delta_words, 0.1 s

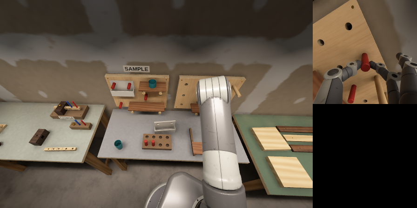R 362 642 659, 3 -2 100, 50 -87 -3, 17, tips 0 -21 175, 30 96 176, 0 20 177, -30 108 170. Base. Head 28 50. Camera 1045, 0 77 64, 100 0 0

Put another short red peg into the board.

R away 6 tipaway 0 close 14t500507498i500500500m500487496r500500500
